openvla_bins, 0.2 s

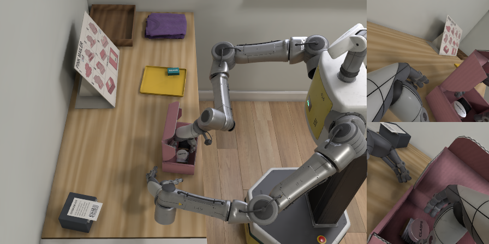R -3 119 1793, -3 65 76, -99 -11 6, 55, tips 13 15 134, 25 86 135, 7 86 135, -12 86 131. L -65 216 1717, 46 -32 83, 88 26 -39, 103, tips 9 8 134, 25 -111 135, 6 -111 135, -12 -111 132. Base. Camera 2292, 3 -65 -76

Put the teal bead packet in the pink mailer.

147 112 114 128 128 128 136 128 128 128 128 128 128 128 128 128 128 128 128 128 128 128 128 128 128 252 128 128 128 128 128 128 128 128 128 128 128 128 128 128 128
